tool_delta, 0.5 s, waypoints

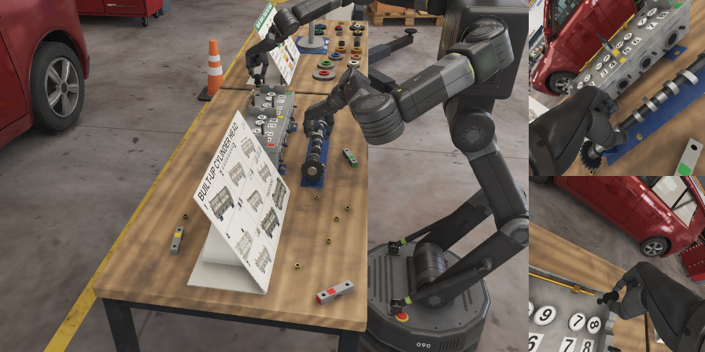R -36 665 1680, -1 100 0, -93 -1 37, 8, tips 15 30 124, 15 60 126, 6 45 62, -11 43 55, -22 42 50. L 157 749 1379, 0 100 0, 95 0 -32, 27, tips 15 -17 124, 15 -76 125, 6 -44 74, -10 -40 66, -21 -39 59. Base. Camera 860, -1 55 84, 100 1 0

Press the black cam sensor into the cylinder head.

R499500517501499500492t501514496i502487496m500500500r500500500l501499501 L500500500t500500500i500500500m500500499r500500500l500500499 B500500500
